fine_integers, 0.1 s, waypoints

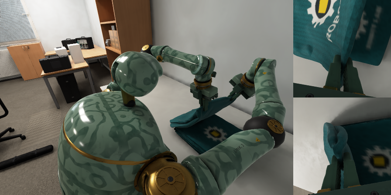R 673 -4 236, 8 50 -86, 0 -87 -50, 7. L 487 4 241, 18 0 -98, 0 -100 0, 7. Base. Camera 13 -381 623, 38 79 -48, 88 -47 -9
67343,-423,23639,-26190,219,-1062,700,48728,412,24106,31238,34,2860,661,0,0,0

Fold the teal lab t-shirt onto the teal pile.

67260,1233,23733,-26166,257,-1007,521,48638,2023,24152,31319,24,2904,593,1,-1340,1
